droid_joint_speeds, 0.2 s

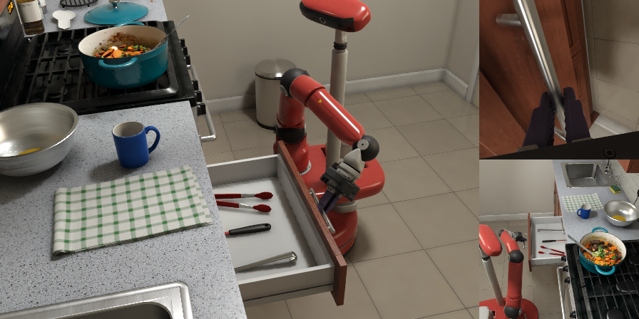R joints -70 30 40 86 -70 77 30, 144 597 657, 68 30 -67, -70 0 -71, 12. Torso joints 135. Camera 564 1701 1645, -14 -81 -56, -98 20 -5

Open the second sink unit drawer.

[-0.30, 0.10, 0.07, -0.12, -0.01, 0.29, 0.17, 1.00, 0.001]
